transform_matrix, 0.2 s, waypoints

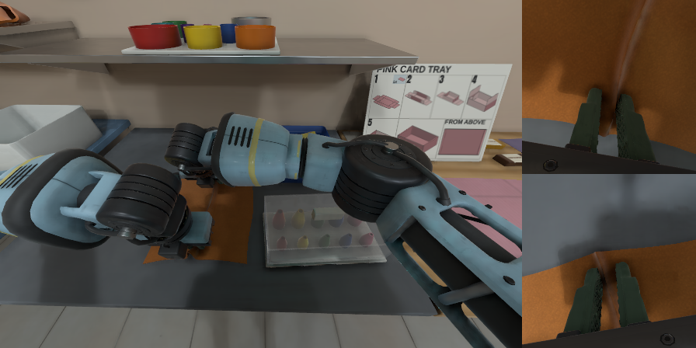R 574 147 16, 46 1 -89, 2 -100 0, 15. L 381 152 15, 18 0 -98, 3 -100 0, 16. Base. Head 2 44. Camera 214 2 394, 72 2 -70, 3 -100 0
right matrix: 0.890 0.021 0.456 0.574 0.017 -1.000 0.013 0.147 0.456 -0.004 -0.890 0.016; gripper: 0.015
left matrix: 0.983 0.028 0.179 0.381 0.028 -1.000 0.004 0.152 0.179 0.001 -0.984 0.015; gripper: 0.016
base: 0.000 0.000 0.000
head: 0.029 0.770

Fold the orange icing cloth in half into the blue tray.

right matrix: 0.890 0.019 0.456 0.574 0.011 -1.000 0.020 0.148 0.456 -0.013 -0.890 0.012; gripper: 0.012
left matrix: 0.983 0.030 0.178 0.381 0.031 -0.999 -0.004 0.152 0.178 0.010 -0.984 0.012; gripper: 0.013
